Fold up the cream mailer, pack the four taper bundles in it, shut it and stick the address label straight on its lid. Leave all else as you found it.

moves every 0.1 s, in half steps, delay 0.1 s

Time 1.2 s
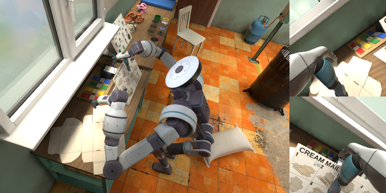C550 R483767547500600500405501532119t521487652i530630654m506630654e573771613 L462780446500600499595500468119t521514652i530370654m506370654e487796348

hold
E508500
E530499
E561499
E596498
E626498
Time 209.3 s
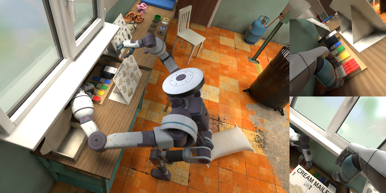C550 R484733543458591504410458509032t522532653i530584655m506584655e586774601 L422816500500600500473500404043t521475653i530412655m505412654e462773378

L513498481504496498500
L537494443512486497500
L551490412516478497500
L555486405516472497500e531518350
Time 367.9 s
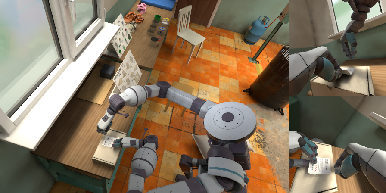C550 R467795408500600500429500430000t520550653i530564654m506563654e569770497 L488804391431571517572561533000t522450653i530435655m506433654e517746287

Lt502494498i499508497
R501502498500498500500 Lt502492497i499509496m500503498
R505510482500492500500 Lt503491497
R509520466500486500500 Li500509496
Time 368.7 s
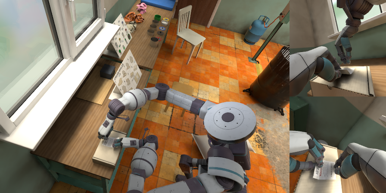C550 R470800399500600500438500422000t520550653i530564654m506563654e567774493 L488804391432571517572561533000t522449652i530436654m506433653e517746287

R502528491
R501526498
R500520500
R501514502
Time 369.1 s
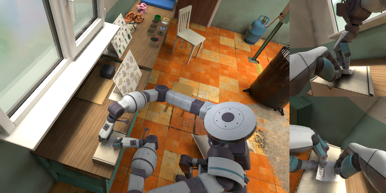C550 R471805397500600500439500421000t520550653i530564654m506563654e567777492 L488804391432571517572561533000t522449652i530436654m506433653e517746287

R500512500
R500512500
R500516500t502506498i500496498m500499499
R500518500t502510497i500493498m500497499
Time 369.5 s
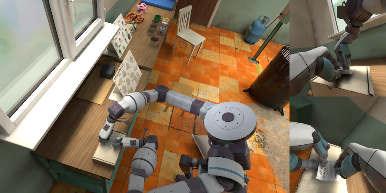C550 R471806397500600500439500421000t520550652i530564654m506563654e567778492 L488804391431571517572561533000t522449652i530436655m506433653e517746287

R500518500t502511497
Ri499493498m500498499
hold
Rt502509497
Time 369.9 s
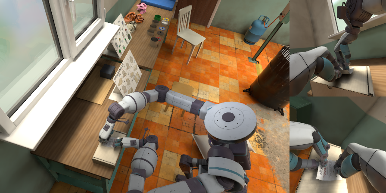C550 R471806397500600500439500421000t520551653i530563654m506562654e567778492 L488804391431571517572561533000t522449652i530436655m506433653e517746287

Lt501494498i499507497
Lt500498499i500502499m500501499
Rt503510497i499494497 Lt500501500i500499500m500499500
hold
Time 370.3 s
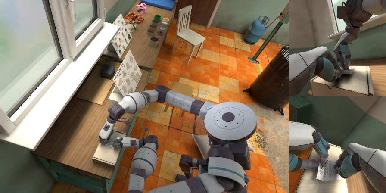C550 R471806397500600500439500421000t520551652i530563654m506562654e567778492 L488804391431571517572561533000t521450652i530435655m506433653e517746287

Lt500501500i500499500m500499500
Lt500502500i500499500m500499500
L498502499t500504500i500497500m500497500
Lt500509500i500491499m500493500
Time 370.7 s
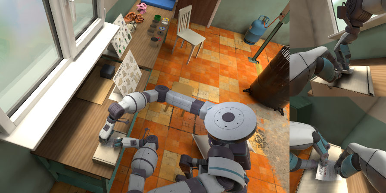C550 R471806397500600500439500421000t519551652i530563654m506562654e567778492 L488804391432571517572561533000t521452652i530433655m506431653e517746287

Lt500513501i500490500m500491501
Lt501513501m500494501
Lt501511501
Lt501507500
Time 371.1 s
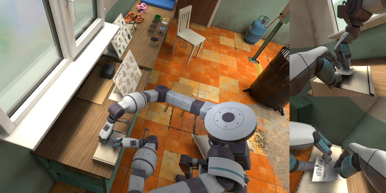C550 R471806397500600500439500421000t520551652i530563654m506562654e567778491 L488804390432571517572561533020t521464653i530423655m506423654e517746287

hold
L500500500
L499500498t500502501
L497500497t500500501
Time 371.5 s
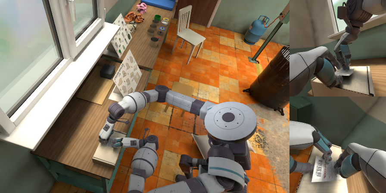C550 R471806397500600500439500421000t520552652i530563654m506562654e567778491 L488804390432571517572561533024t522467653i530423655m506423654e517746287

L497500497t499499501
L497498497t499498500
L499498496t499496500
L501500496t500495500
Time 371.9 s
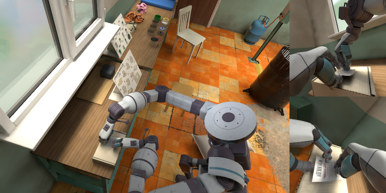C550 R471806397500600500439500421000t520552652i530563654m506562654e567778491 L488803390432571517572561533022t521465654i530423655m506423654e517745286

L503502497
L506502498
L504502499e500494506
L502502499
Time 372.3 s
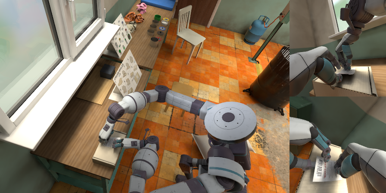C550 R471806397500600500439500421000t520552652i530563654m506562654e567778491 L489803389432571517572561533018t522461654i530423655m506423654e517745286

hold
hold
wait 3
L496504501
hold
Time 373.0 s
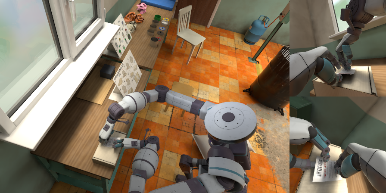C550 R471806397500600500439500421000t520552652i530563654m506562654e567778491 L490803389432571517572561533018t522461654i530423655m506423654e517745286

hold
L496502501
hold
L498502501
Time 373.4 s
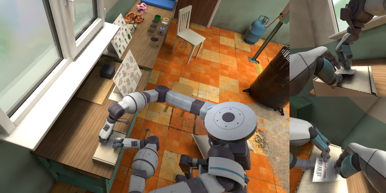C550 R471806397500600500439500421000t520552652i530563654m506562654e567778491 L489803389432571517572561533018t522461654i530423655m506423654e517745286

L506502498
L513502496
L517502493
L515502494
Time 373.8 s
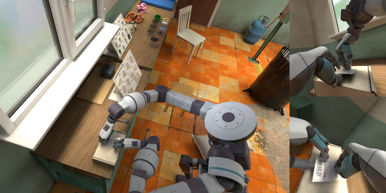C550 R471806397500600500439500421000t520552652i530563654m506562654e567778491 L491803389432571517572561533018t522461654i530423655m506423654e517746286

L515502494
L515502496e499498504
L510502497
hold
